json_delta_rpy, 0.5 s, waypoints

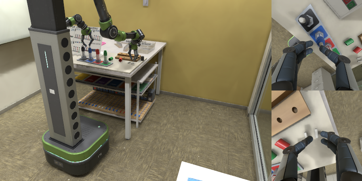R 540 -271 818, 0 0 -100, -29 -96 0, 20, tips 0 -19 145, 12 18 147, -12 18 147. L 392 116 927, 2 -2 -100, 73 -68 3, 17, tips 0 16 144, 12 -18 147, -12 -18 147. Base. Camera -1124 -1146 1437, 80 40 -45, 46 -89 2

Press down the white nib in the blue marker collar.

{"right": {"position": {"x": 1.2, "y": 1.3, "z": -0.3}, "rotation": {"roll": -0.2, "pitch": 0.1, "yaw": 0.0}, "thumb": {"thumb_x": 0.0, "thumb_y": 0.1, "thumb_z": 0.6}, "index": {"index_x": 0.0, "index_y": 0.7, "index_z": -0.4}, "middle": {"middle_x": 0.0, "middle_y": 0.1, "middle_z": 0.3}}, "left": {"position": {"x": -0.5, "y": 2.4, "z": 16.0}, "rotation": {"roll": 1.0, "pitch": 1.6, "yaw": 0.0}, "grip": 0.21, "thumb": {"thumb_x": 0.0, "thumb_y": 10.0, "thumb_z": 4.5}, "index": {"index_x": 0.0, "index_y": -0.1, "index_z": 0.1}, "middle": {"middle_x": 0.0, "middle_y": -0.2, "middle_z": 0.1}}, "base": {"forward": 0.0, "left": 0.1, "turn_left": 0.0}}
